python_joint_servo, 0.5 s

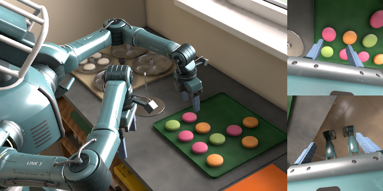R joints 100 16 -78 107 -77 101 -87, 353 0 994, 0 0 -100, 0 -100 0, 110. L joints 88 64 -90 95 -98 88 70, 482 382 861, 6 11 -99, 63 -78 -5, 64. Torso joints 310. Base. Camera 668 -983 1824, -21 81 -55, 98 19 -9
right.servo_j([1.744, 0.277, -1.366, 1.860, -1.336, 1.760, -1.518])
right.gripper.move(0.110)
left.servo_j([1.535, 1.116, -1.579, 1.666, -1.715, 1.540, 1.230])
left.gripper.move(0.064)
torso.move(0.310)
base.move(0.000, 0.000, 0.000)

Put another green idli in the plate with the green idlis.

left.servo_j([1.448, 0.737, -1.562, 1.202, -1.634, 1.460, 0.949])
